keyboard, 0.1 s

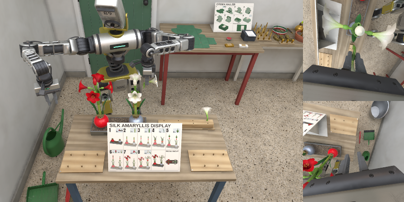R -480 838 873, 0 100 0, -92 0 -38, 24. L -1 845 1064, 0 100 1, -3 -1 100, 12. Base. Camera 1254, 2 68 73, 100 -3 0

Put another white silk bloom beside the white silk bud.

L> a8 f1 x11
